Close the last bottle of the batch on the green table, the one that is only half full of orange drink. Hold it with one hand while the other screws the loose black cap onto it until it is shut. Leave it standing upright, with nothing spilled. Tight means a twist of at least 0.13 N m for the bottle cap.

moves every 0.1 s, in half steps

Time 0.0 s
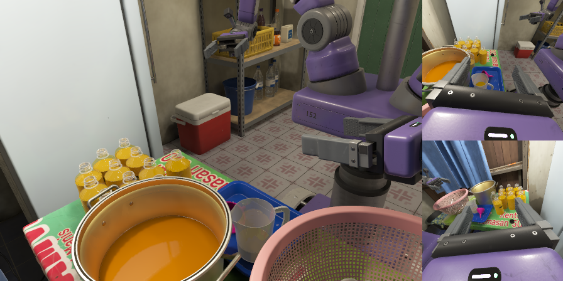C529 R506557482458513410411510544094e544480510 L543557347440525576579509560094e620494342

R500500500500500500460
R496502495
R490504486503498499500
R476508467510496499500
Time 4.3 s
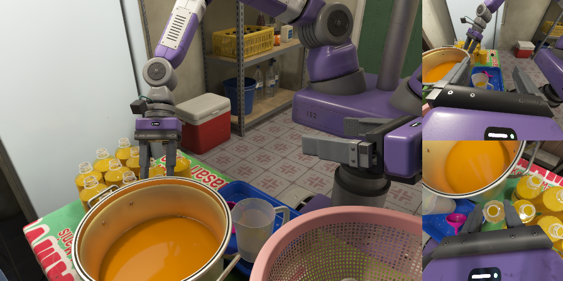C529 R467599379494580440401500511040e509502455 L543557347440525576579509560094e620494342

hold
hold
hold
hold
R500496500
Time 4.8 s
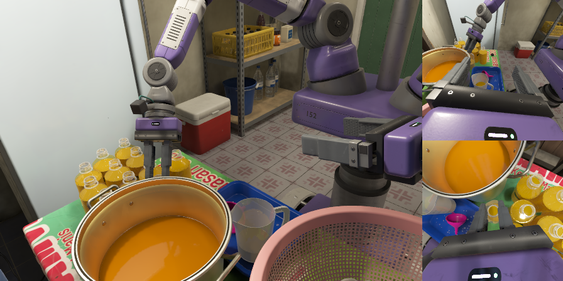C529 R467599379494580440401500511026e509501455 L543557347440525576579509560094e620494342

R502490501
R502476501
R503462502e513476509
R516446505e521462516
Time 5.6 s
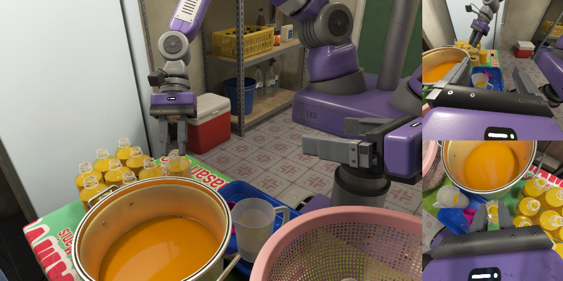C529 R480586383495580440400500508026e517488462 L543557347440525576580509560094e620494342

R581500548500490500500
R569498562500488500500
R557500573499488497500
R538502585499488497500
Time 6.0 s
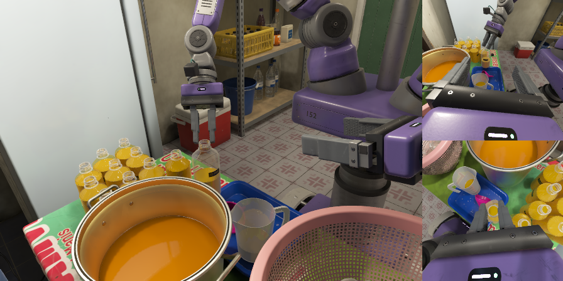C529 R495586396500580440400500500026e522483474 L543557347440525576580509560094e620494342

R520508590500490500500
R507518588500492500500
R499530578500494500500
R496542550
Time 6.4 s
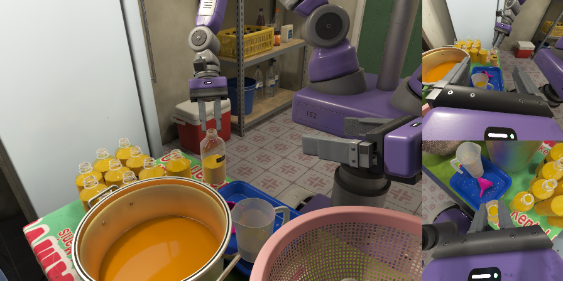C529 R497589415503580440400500494026e524483486 L543557347440525576579509560094e620494342

R499548521
R499540504501500498500
R499524502
R499512502
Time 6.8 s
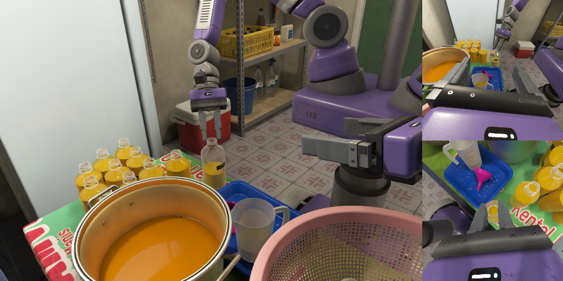C529 R497598417504580440400500493026e519490488 L543557347440525576579509560094e620494342

R499506502
R500504500
hold
hold
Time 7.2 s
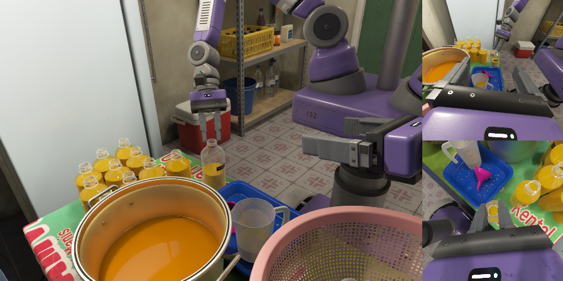C529 R497598417504580440400500493026e519490489 L543557347440525576579509560094e620494342

R500504500500500500526 L500500500500500500492
hold
hold
hold
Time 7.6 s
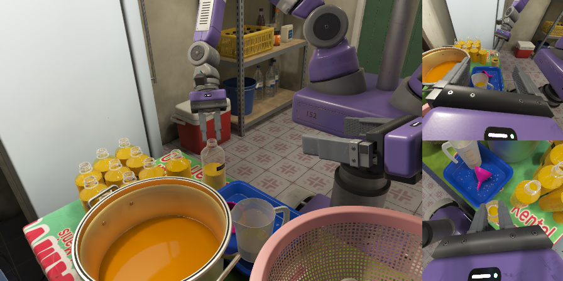C529 R497599417504580440400500493031e519490489 L543557347440525576579509560093e620494342

hold
hold
L500500500
hold
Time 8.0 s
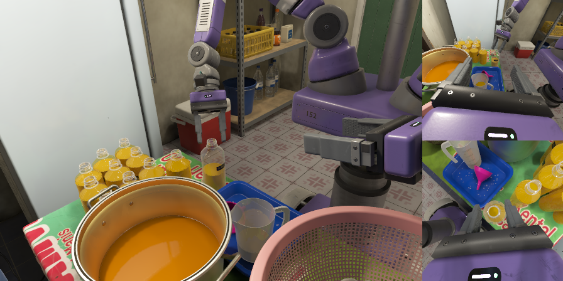C529 R497599417504580440400500493052e518491489 L543557347440525576579509560086e620494342

hold
hold
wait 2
R500494500502500501500 L498502503
R498486503504500501500 L496504514500498500500
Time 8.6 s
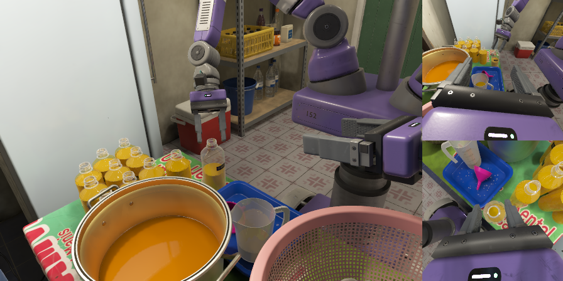C529 R497598417504580441400500493052e519490488 L543558348440525576579509560086e620494342

R495472508512500500500 L490508529500496500500
R486456515523500501500 L484514547499494497500
R474454526531488508500 L477522564499490497500
R461464541538468518500 L472526580501486496500
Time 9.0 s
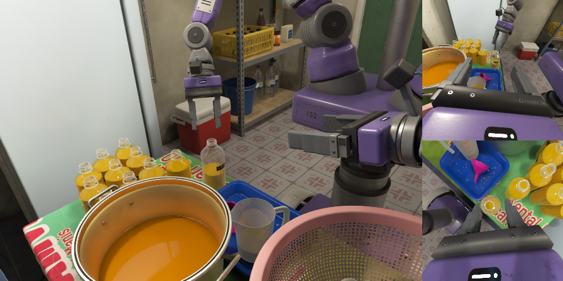C529 R493590422503590456401497486052e526480479 L539562359435526572575507565086e619491344

R454480551540446526500 L469528587501482496500
R455494547536424529500e500498478 L466530588499480494500
R459504540531412525500 L467534583499478494500
R463510538527406520500 L467538583499478494500
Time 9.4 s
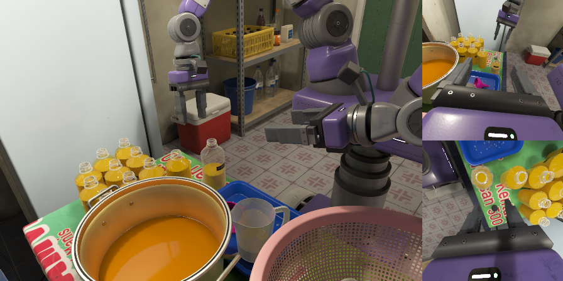C529 R484589432502598482426489433052e527478473 L531568378426529561565505576086e617489347

R468514534523404515500 L468542582500478493500
R471518529520404513500 L467546579500478493500e451520506
R475524524518404509500 L467550576500478493500e432526513
R479528522513402506500 L466556574500478493500
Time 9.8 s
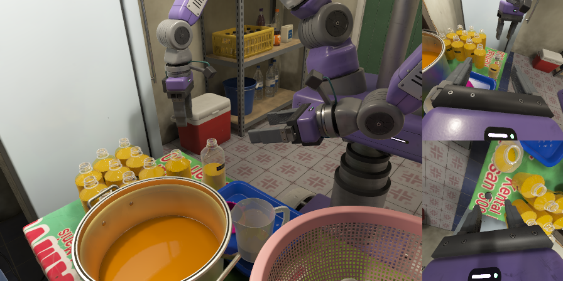C529 R478593438501600497491497400052e523482471 L524579396419533549552501585086e606494348

R481530518509402504500 L466562566499478494500
R483534515504402501500 L466570559499480494500
R488536511502402501500 L466578552499482494500
R489538510500400500500 L467582543498484496500
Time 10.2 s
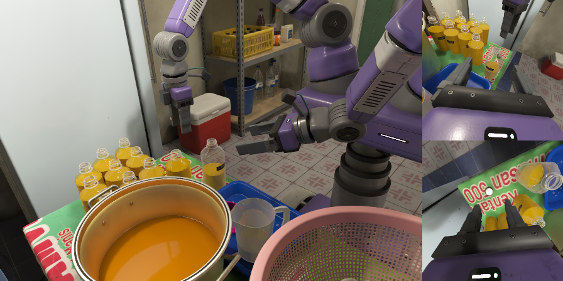C529 R475600441500600500561500421052e517488473 L517595409415537537540500592086e587505355

R490542508500400500500e473538523 L473578535499488497500
R490546508500402500500 L477572523
R492546509500408500500 L482556512
R493544507500420500500 L490536505
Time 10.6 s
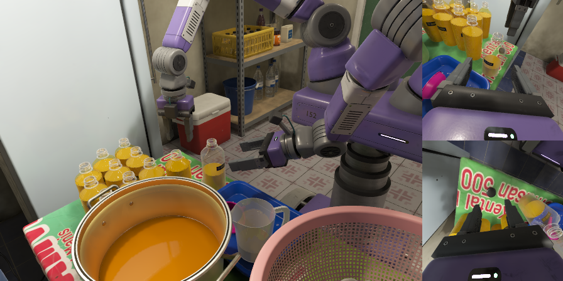C529 R472610443500600500598500480052e512496477 L512609413414537534537500593086e575519360

R494538506500438500500 L495520504
R495528504500460500500
R497516501500478500500
hold
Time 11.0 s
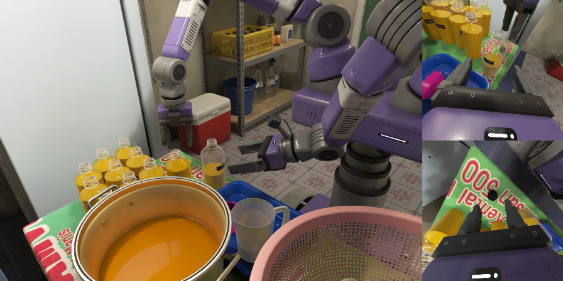C529 R472615443500600500600500507052e509502478 L512610413414537534537500593086e574522361

hold
hold
R500510500 L491508503
R499524502 L479518510
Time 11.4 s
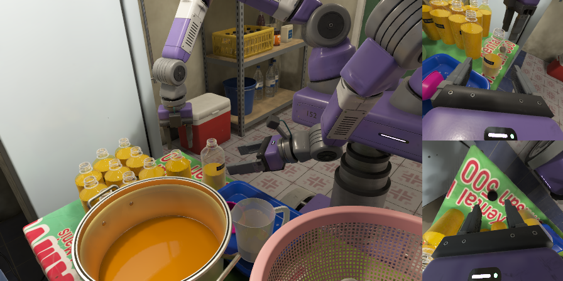C529 R472617443500600500600500507052e508502478 L511612414414537534537500593086e574523361

R499544502 L460530521
R500558500 L444538528
R500560500 L438536526
R500554500 L441528524
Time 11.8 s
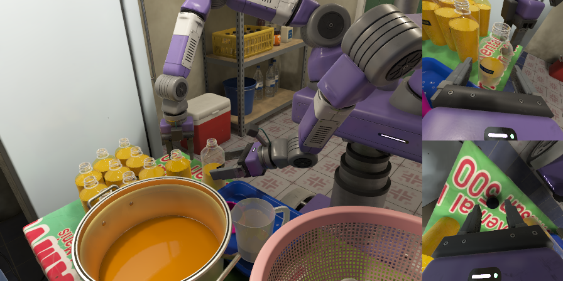C529 R472629443500600500600500507052e504510476 L499619419414537534537500593086e569531367

R500542500 L455520518
R500530500 L468514512
R500518500 L480508506
R500510500 L488504504
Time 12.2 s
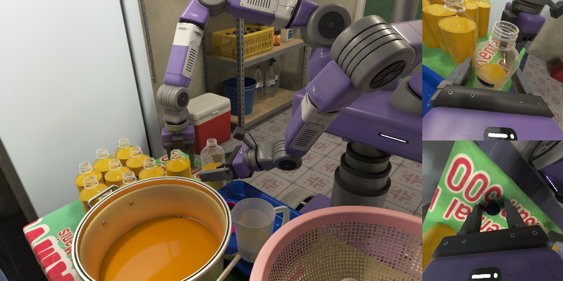C529 R472635443500600500600500507052e502515474 L492622422414537534537500593086e566535371

hold
hold
hold
R500500500500500500473 L500500500500500500466
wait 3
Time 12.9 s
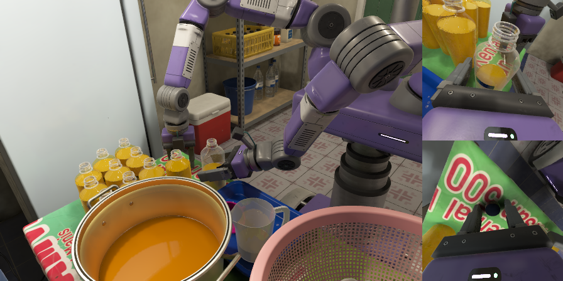C529 R472635443500600500600500507045e502515474 L492622422414537534537500593084e566535372

hold
hold
hold
hold
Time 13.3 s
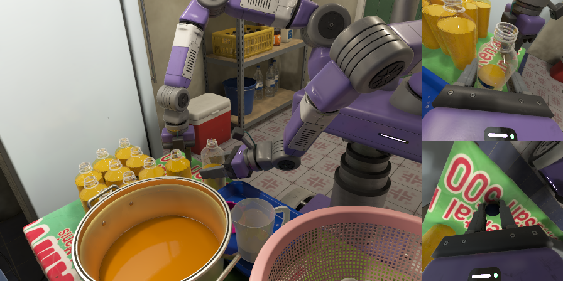C529 R472635443500600500600500507031e502515474 L492622422414537534536500593060e566535372

hold
hold
R500496500
R500488500 L500500500500500500504
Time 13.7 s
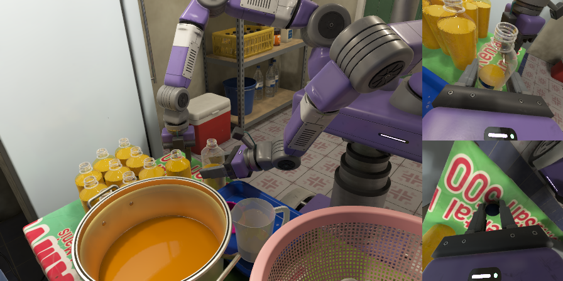C529 R472635443500600500600500507031e502515474 L492622422414537534536500593059e566535372

R500476500
R500462500
R500438500
R500416500e527446525
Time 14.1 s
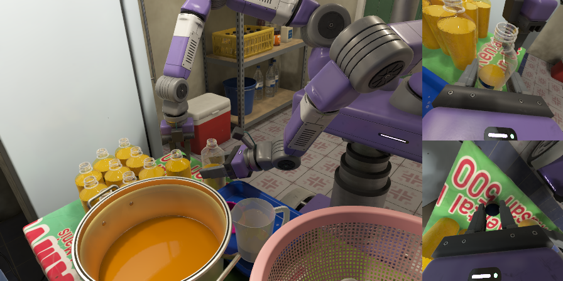C529 R471626443500600500600500507031e505509476 L492622422414537534536500593059e566535372

R500398500500494500500
R500394500500484500500
R503404495499452497500
R510420492499422497500
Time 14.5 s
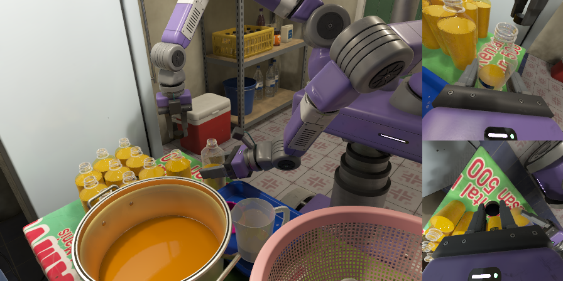C529 R472604443500600500597500524031e513496481 L492622422414537534537500593059e566535372

R515436488500406500500
R518446483500404500500
R521456478501404498500
R525464476501404498500
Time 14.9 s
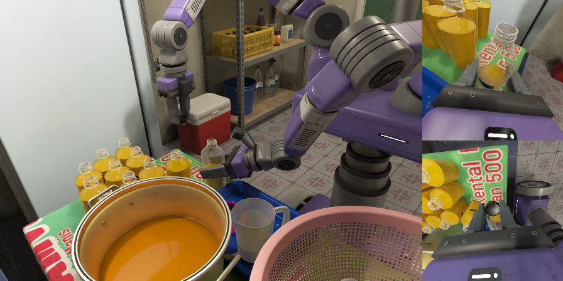C529 R476592439500600500558500581031e518490484 L492622422414537534536500593059e566535372

R529472474500404500500e510492511
R534478470500404500500
R536486466498404499500
R537490465499404497500
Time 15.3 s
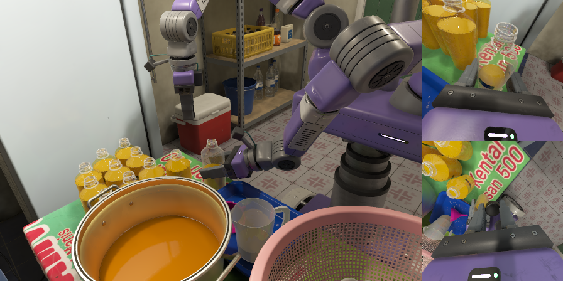C529 R483586433500600500489500599031e519489486 L492622422414537534536500593059e566535372

R540496464501404498500
R542498461500406500500
R543500459500416500500
R540502461498428499500e487514494
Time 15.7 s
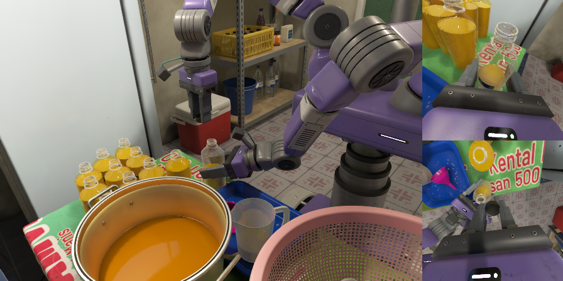C529 R492586425500600501428500570031e518489484 L492622422414537534536500593059e566535372

R531502470498450499500e489514495
R522502481500470500500
R512500489500486500500
hold
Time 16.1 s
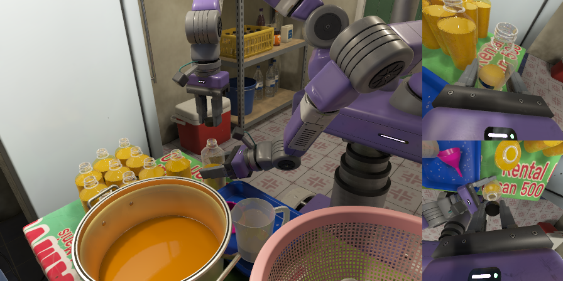C529 R497586420500600500412500548031e516491483 L492622422414537534536500593059e566535372

hold
R500500500500500500500
R500502500
R500510500
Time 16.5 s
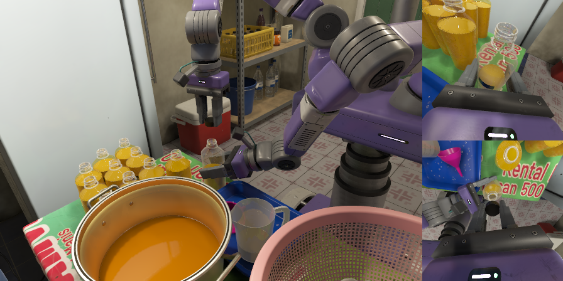C529 R497586420500600500412500548031e516491483 L492622422414537534536500593059e566535372

R501522498
R499534497
R498544499
R500542500
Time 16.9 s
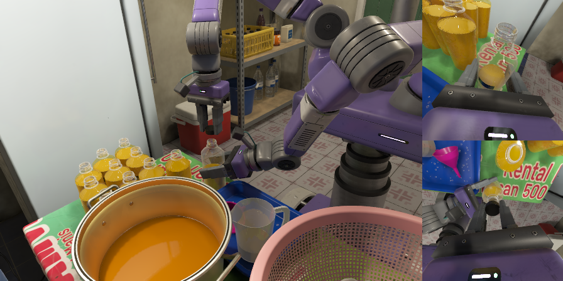C529 R497593420500600500412500548031e513495481 L492622422414537534536500593059e566535372

R500534500
R500526500
R500520500
R500512500
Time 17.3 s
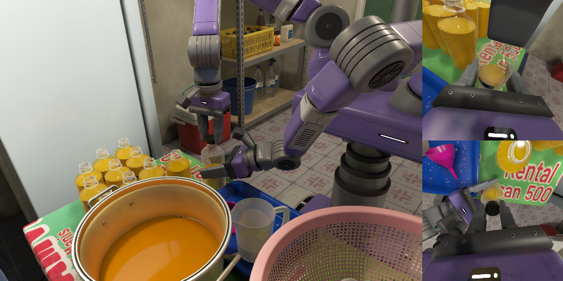C529 R497599420500600500412500548031e511499480 L492622422414537534536500593059e566535372

R500508500500504500500
R500506500500528500500
R500506500500558500500
R502506501500586500500
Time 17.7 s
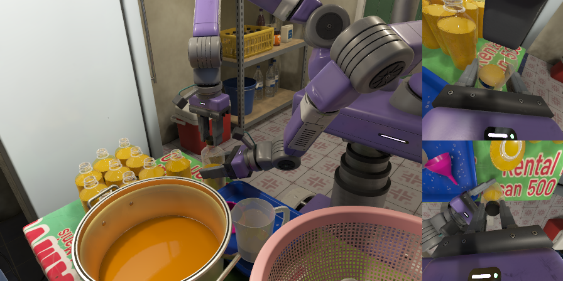C529 R497600419500600500424500565031e511498479 L492622422414537534536500593059e566535372

R502506501500602500500e504490491
R502506501500608500500
R500506500500610500500
R502506501500612500500
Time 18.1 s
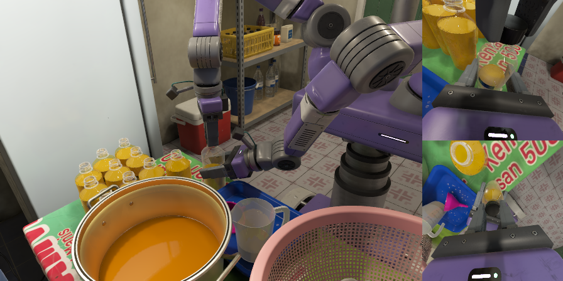C529 R497600420500600500492500600031e513494476 L492622422414537534536500593059e566535372

R502506501500612500500
R502506501500610500500
R501506498500610500500e505492484
R501506498500610500500
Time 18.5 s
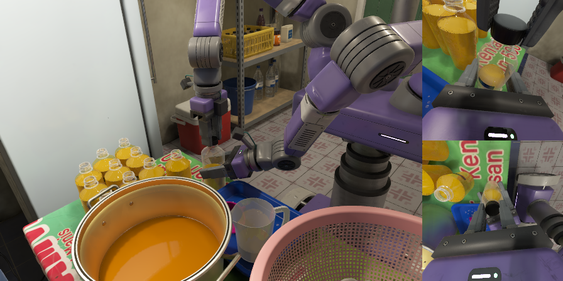C529 R497600420500600500568500574031e515491473 L492622422414537534536499593059e566535371

R501506498500610500500
R501506498500610500500
R501506498500610500500
R501506498500612500500
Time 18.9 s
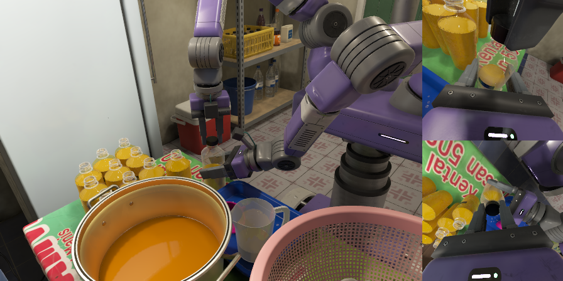C529 R497600420500600500600500501031e517488469 L492622422414537534536499593059e566535371

R501506498500612500500
R501506498498610499500
R499506497498610499500e504494483
R499506497500610500500
